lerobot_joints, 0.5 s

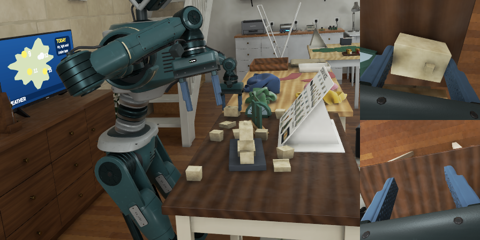R joints 102 89 -77 138 -87 108 -42, 304 -364 289, 18 -19 -96, -98 -1 -19, 66. L joints 81 109 -109 107 84 -63 -100, 234 554 49, 0 0 -100, -99 15 0, 67. Torso joints 416. Base. Camera 522 -1350 522, -27 93 -26, 96 26 -7
{"right_j1.pos": 102.3, "right_j2.pos": 89.0, "right_j3.pos": -77.5, "right_j4.pos": 138.1, "right_j5.pos": -86.8, "right_j6.pos": 107.5, "right_j7.pos": -42.3, "right_grip.pos": 60, "left_j1.pos": 81.4, "left_j2.pos": 108.7, "left_j3.pos": -109.5, "left_j4.pos": 106.9, "left_j5.pos": 84.1, "left_j6.pos": -62.7, "left_j7.pos": -99.7, "left_grip.pos": 61, "t1.pos": 415.6, "forward.pos": 0.0, "left.pos": 0.0, "turn_left.pos": 0.0}

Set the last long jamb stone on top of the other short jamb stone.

{"right_j1.pos": 102.4, "right_j2.pos": 89.0, "right_j3.pos": -77.4, "right_j4.pos": 138.1, "right_j5.pos": -86.7, "right_j6.pos": 107.6, "right_j7.pos": -42.4, "right_grip.pos": 60, "left_j1.pos": 84.1, "left_j2.pos": 107.4, "left_j3.pos": -105.2, "left_j4.pos": 120.4, "left_j5.pos": 81.0, "left_j6.pos": -71.1, "left_j7.pos": -65.7, "left_grip.pos": 53, "t1.pos": 415.0, "forward.pos": 0.0, "left.pos": 0.0, "turn_left.pos": 0.0}
